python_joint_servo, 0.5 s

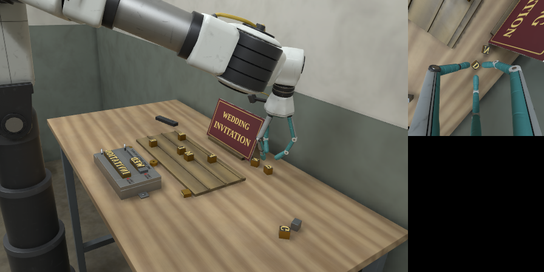R joints 66 30 -82 77 74 -75 40, 660 -143 68, 3 13 -99, 99 11 4, 34, tips 0 -24 200, 21 12 199, -20 11 199. Torso joints 534. Base. Camera -25 -812 529, 51 76 -40, 84 -54 3
arm.servo_j([1.151, 0.525, -1.424, 1.350, 1.297, -1.314, 0.695])
arm.gripper.move(0.034)
arm.move_thumb(0.000, -0.024, 0.200)
arm.move_index(0.021, 0.012, 0.199)
arm.move_middle(-0.020, 0.011, 0.199)
torso.move(0.534)
base.move(0.000, 0.000, 0.000)

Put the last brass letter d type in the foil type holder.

arm.servo_j([1.211, 0.409, -1.550, 1.196, 1.303, -1.336, -0.040])
arm.move_index(0.020, 0.011, 0.199)
